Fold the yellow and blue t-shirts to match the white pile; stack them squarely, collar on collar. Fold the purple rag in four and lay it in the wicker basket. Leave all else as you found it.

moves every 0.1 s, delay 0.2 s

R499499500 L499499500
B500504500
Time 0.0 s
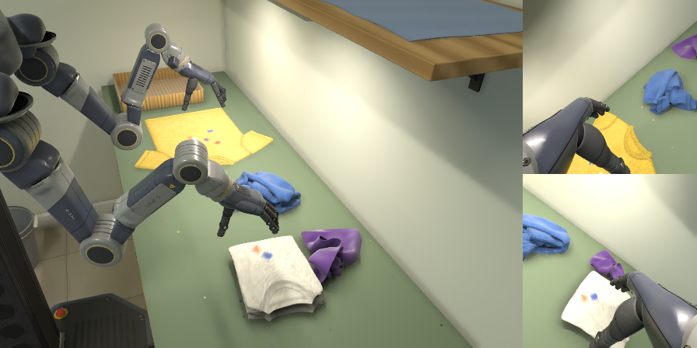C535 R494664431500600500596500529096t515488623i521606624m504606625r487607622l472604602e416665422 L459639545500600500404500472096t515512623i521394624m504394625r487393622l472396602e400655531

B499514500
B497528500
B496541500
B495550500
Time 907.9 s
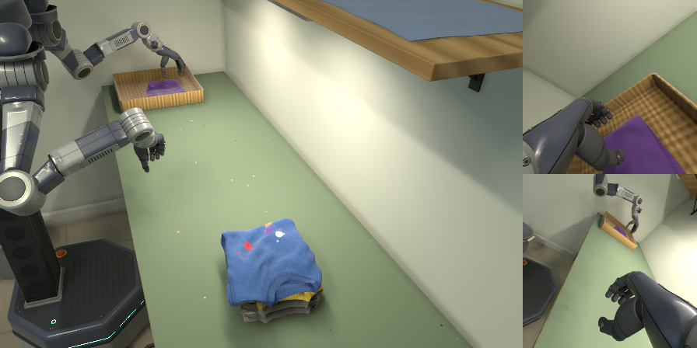C535 R418672513499599511490489599036t514521624i521573626m504573625r488573621l472575609e365647440 L402677708500600500410500457066t515494624i521412626m504414625r487415622l472411609e320648651

L485510494l500499500
L487511497l500500501
L488513499l501500500
L489514500l500499500
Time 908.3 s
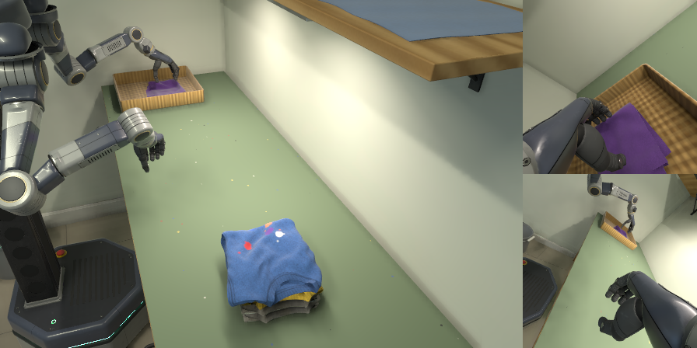C535 R418672513499599511490489599036t514521624i521573626m504573625r488573621l472575609e365647440 L395682705500600500410500457070t515496624i521411625m504411625r487410622l472409609e315652647

L491513502
L493511504
L494508506
L494505508
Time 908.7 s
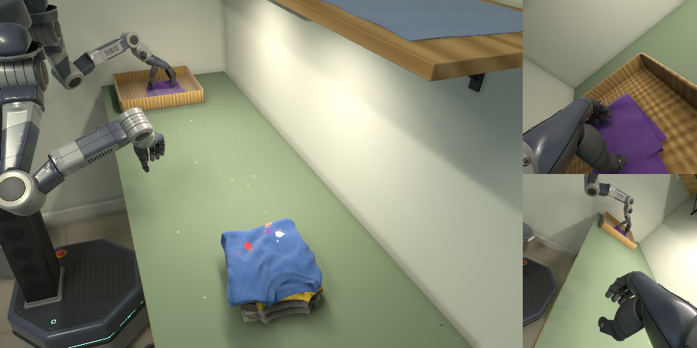C535 R418672513499599511490489599036t514521624i521573626m504573625r488573621l472575609e365647440 L391688706500600500410500457070t515496624i521411625m504411625r487410622l472408608e313654644

L495503509
L495503509
L495502510
L495501510
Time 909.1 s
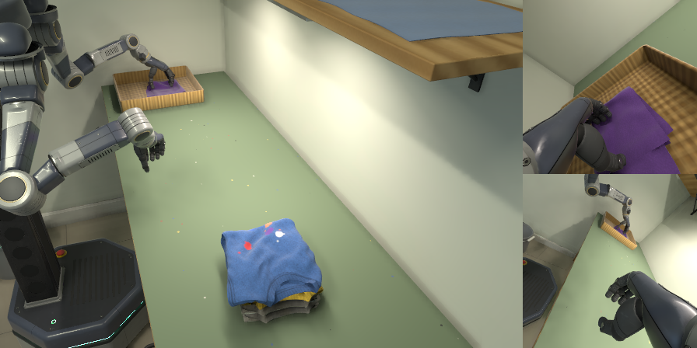C535 R418672513499599511490489599036t514521624i521573626m504573625r488573621l472575609e365647440 L389690710500600500410500457070t515496624i521411625m504411625r487410622l472408608e314653645

L496501508
L496502507
L495502507
L496501507
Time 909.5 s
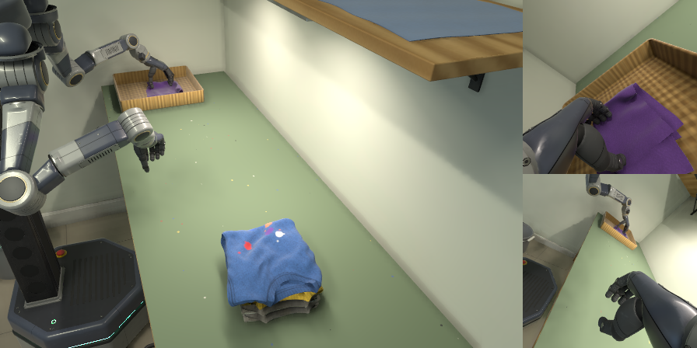C535 R418672513499599511490489599036t514521624i521573626m504573625r488573621l472575609e365647440 L387691715500600500410500457070t515496624i521411625m504411625r487410622l472408608e314652647

L497501506
L497501504
L498501503
L499501502
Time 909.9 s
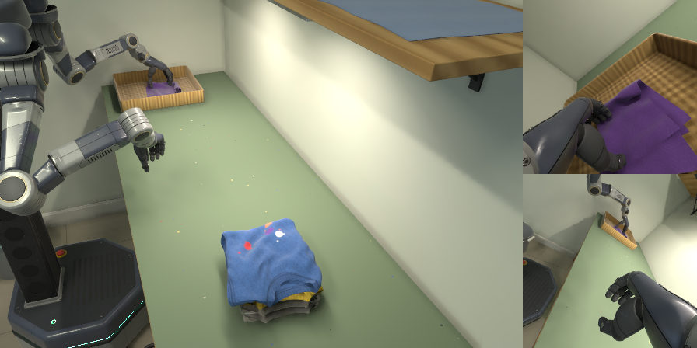C535 R418672513499599511490489599036t514521624i521573626m504573625r488573621l472575609e365647440 L386692717500600500410500457070t515496624i521411625m504411625r487410622l472408608e315651648

L499501501
L499501500
hold
hold
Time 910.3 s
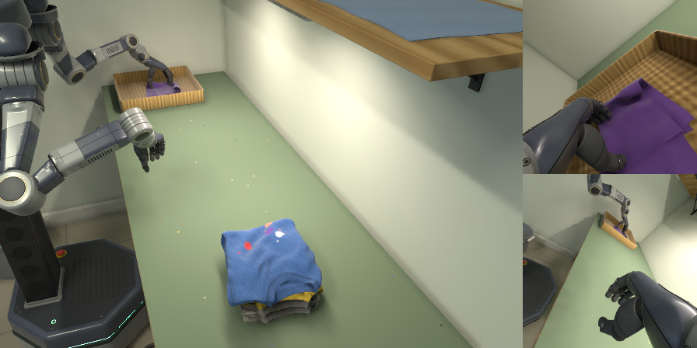C535 R418672513499599511490489599036t514521624i521573626m504573625r488573621l472575609e365647440 L386693718500600500410500457070t515496624i521411625m504411625r487410622l472408608e315650648

hold
L499499499
L499497499
L499494500
L499491500
L500488498
L502487497
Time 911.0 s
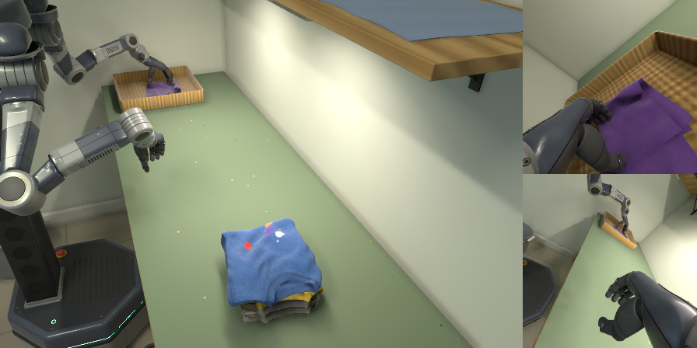C535 R418672513499599511490489599036t514521624i521573626m504573625r488573621l472575609e365647440 L386691718500600500410500457070t515496624i521411625m504411625r487410622l472408608e315650649

L505485495e498495504
L507484493
L506486494
L505489495
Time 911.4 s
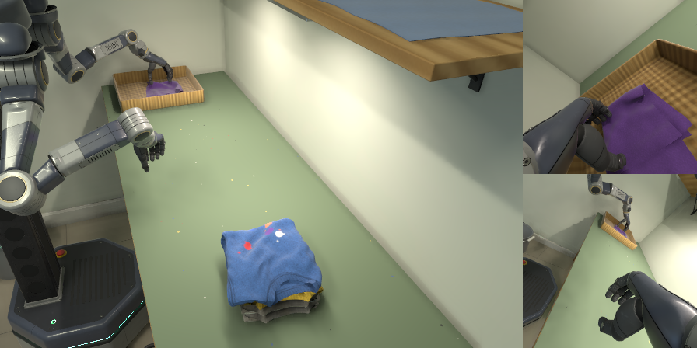C535 R418672513499599511490489599036t514521624i521573626m504573625r488573621l472575609e365647440 L388686717500600500410500457070t515496624i521411625m504411625r487410622l472408608e314649650

L503493497
hold
L499499499
hold
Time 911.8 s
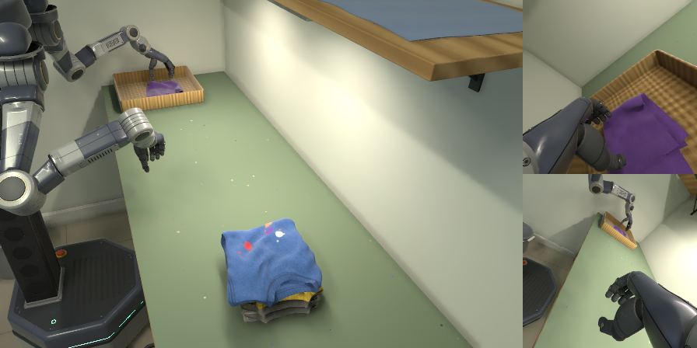C535 R418672513499599511490489599036t514521624i521573626m504573625r488573621l472575609e365647440 L389682715500600500410500457070t515496624i521411625m504411625r487410622l472408608e315648651

L499499499500499500500t500503500i500496500m500496500r500496500l500497499
L501499499500496500500t500509500i500490500m500490500r500490500l500493497
L502498499500492500500l500493497
L504496498500488500500i500495500
L505496498500484500500
L505497498501483500500
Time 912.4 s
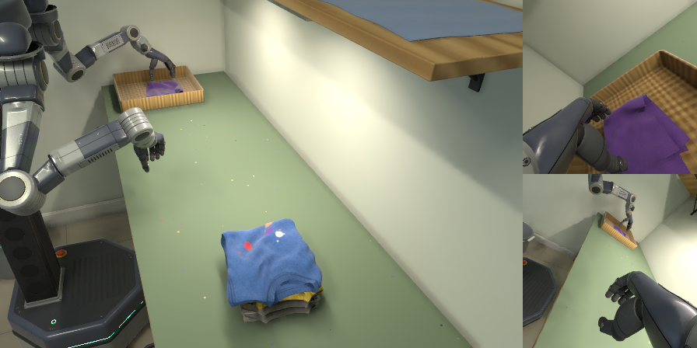C535 R418672513499599511490489599036t514521624i521573626m504573625r488573621l472575609e365647440 L390681715500600500414500449088t515504624i521401625m504402625r487401622l472402605e315649650

L504497498501483500500
L504497498500482500500
L505499498500482500500e506501500
L505499498500483500500
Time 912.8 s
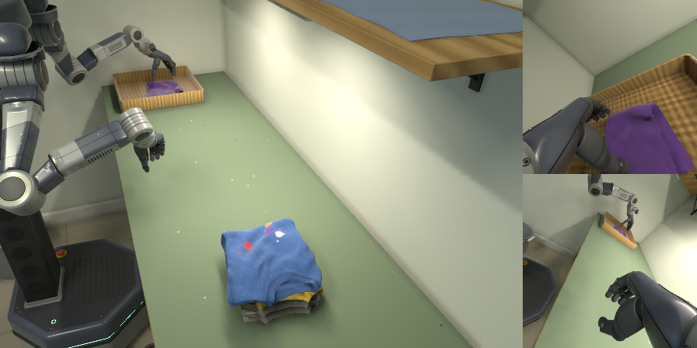C535 R418672513499599511490489599036t514521624i521573626m504573625r488573621l472575609e365647440 L392680715500600500431500428089t515505624i521401626m504401625r487401622l472401605e318651648

L504498499500483500500
L504499498500482500500
L505499498500482500500
L505500498500483500500
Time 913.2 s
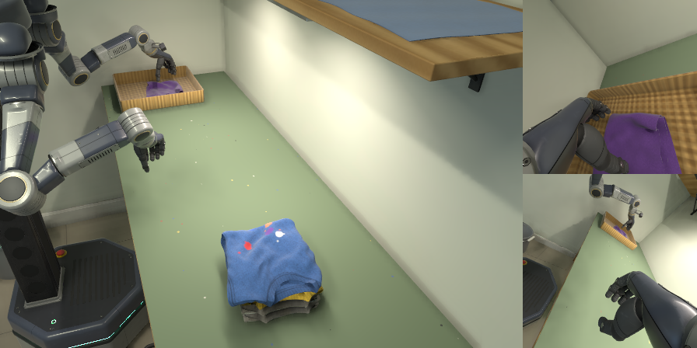C535 R418672513499599511490489599036t514521624i521573626m504573625r488573621l472575609e365647440 L395680714500600500453500412089t515505624i521401626m504401625r487401622l472401605e321652648

L504500498501483500500
L504501498501482500500
L504502498500482500500
L505503498500483500500
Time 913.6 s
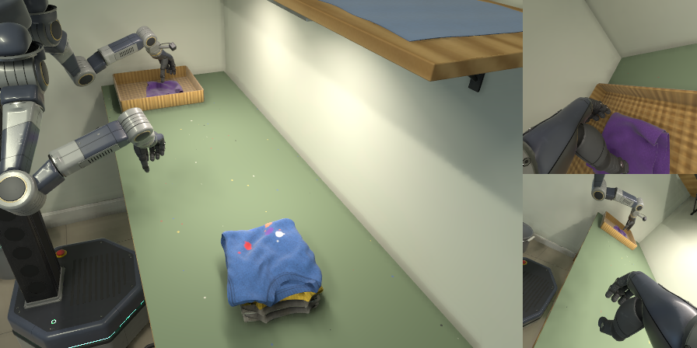C535 R418672513499599511490489599036t514521624i521573626m504573625r488573621l472575609e365647440 L397680713500600500478500402089t515505624i521401626m504401625r487401622l472401605e327652648

L505504498500483500500
L504504498500483500500e515493504
L503504499500483500500
L502505500500484500500
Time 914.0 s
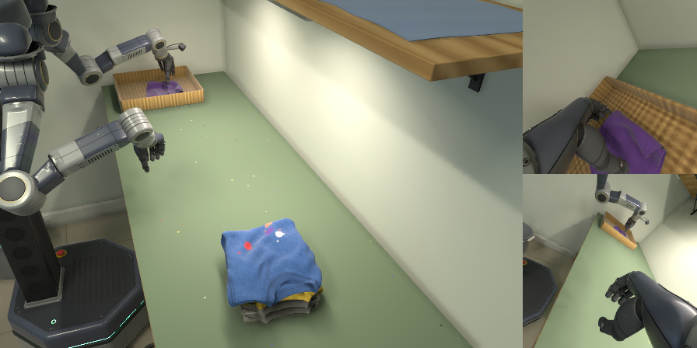C535 R418672513499599511490489599036t514521624i521573626m504573625r488573621l472575609e365647440 L399682713500600500506500400089t515505624i521401626m504401625r487401622l472401605e334650649

L502507499500486500500
L501509500500490500500
L501512500500493500500
L501512500500493500500
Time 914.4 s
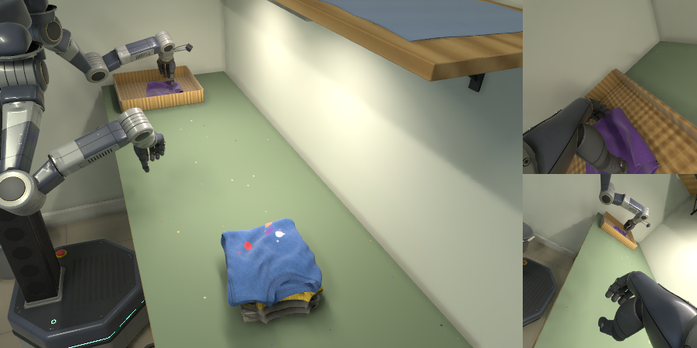C535 R418672513499599511490489599036t514521624i521573626m504573625r488573621l472575609e365647440 L401685713500600500528500404089t515505624i521401626m504401625r487400622l472401605e340648649

L502510500500492500500
L503508501500491500500
L504506501500491500500
L503505500501492500500
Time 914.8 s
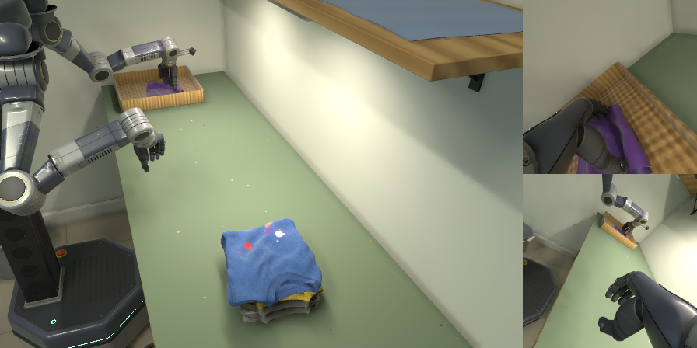C535 R418672513499599511490489599036t514521624i521573626m504573625r488573621l472575609e365647440 L402691713500600500540500408089t515505624i521401626m504401625r487400622l472401605e345646649

L501505499501495500500
L500503500500497500500
hold
L499501500t500501500
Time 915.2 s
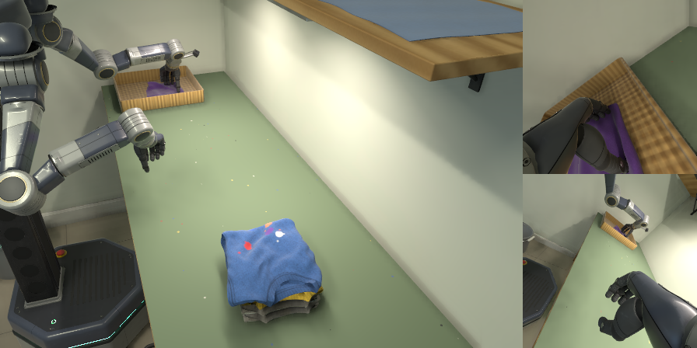C535 R418672513499599511490489599036t514521624i521573626m504573625r488573621l472575609e365647440 L403693713500600500549500413089t515505624i521401626m504401625r487400622l472401605e349645648

hold
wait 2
L499499499i500500499
L499497499500501500500
L499495499
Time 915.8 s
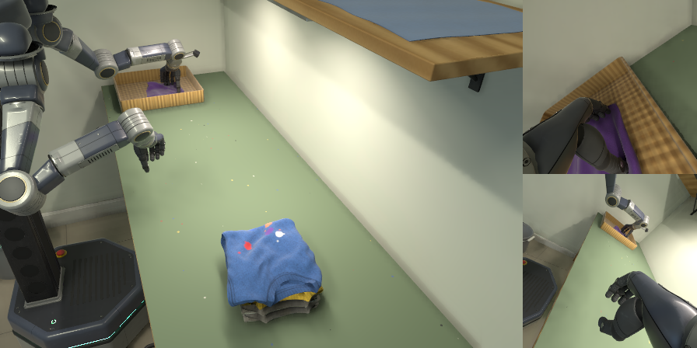C535 R418672513499599511490489599036t514521624i521573626m504573625r488573621l472575609e365647440 L403693713500600500550500413089t515506624i521402626m504401625r487400622l472401605e349645648

L498493499500502500500
L497491499
L495490499500502499500i500500501
L493488498500503499500
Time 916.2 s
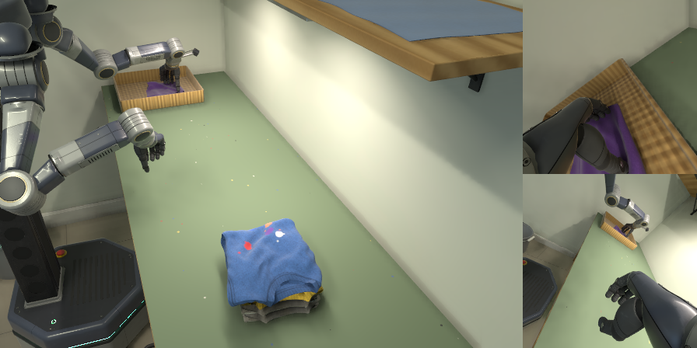C535 R418672513499599511490489599036t514521624i521573626m504573625r488573621l472575609e365647440 L403691713499600500547500412090t515506624i521401625m504401625r487400622l472401605e348645649

L490486496500503500500
L488487494500503500500
L486489494500503500500
L484491494e485505500
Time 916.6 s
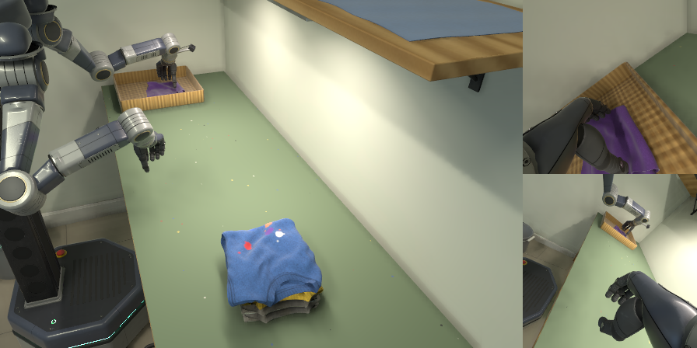C535 R418672513499599511490489599036t514521624i521573626m504573625r488573621l472575609e365647440 L399685712500600500543500410090t515506624i521401626m504401625r487400622l472401605e343648648

L483494493500502500500
L482495492500502500500
L481497492500502500500
L483498493
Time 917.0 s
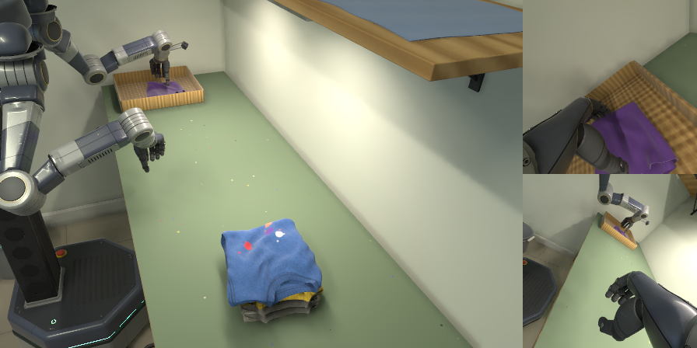C535 R418672513499599511490489599036t514521624i521573626m504573625r488573621l472575609e365647440 L392682709500600500540500409090t515506624i521401626m504401625r487400622l472401605e335651647

L487498495
L493499497
hold
hold
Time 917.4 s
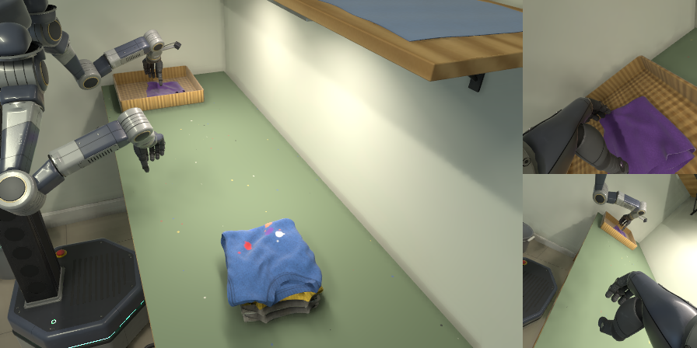C535 R418672513499599511490489599036t514521624i521573626m504573625r488573621l472575609e365647440 L386682707500600500539500408090t515506624i521401626m504401625r487400622l472401605e331654645

hold
L499499499500501500500
hold
L498501499
L496504499
